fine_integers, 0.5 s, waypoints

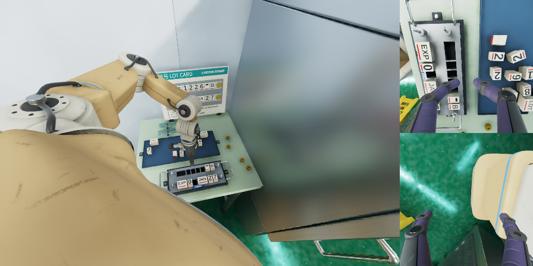R -3 -304 596, 0 0 -100, 0 100 0, 126, tips 0 -74 146, 0 74 147. L 275 306 933, 0 0 -100, 57 82 0, 25, tips 0 21 146, 0 -20 146. Base. Head 43 50. Camera 70 52 1523, 46 44 -77, 68 -73 0
-283,-30404,59631,5,-31395,19,12610,0,-7447,14608,0,7368,14672,27465,30601,93342,-9456,-29922,-16,2466,0,2127,14602,0,-1999,14643,0,0,0,7540,8796

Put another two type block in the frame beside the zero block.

-284,-30391,59633,6,-31394,22,12610,0,-7436,14613,0,7360,14675,28717,34534,92631,-7529,-30466,22,3470,0,2643,14612,0,-2556,14649,10,7,-3,7536,8795
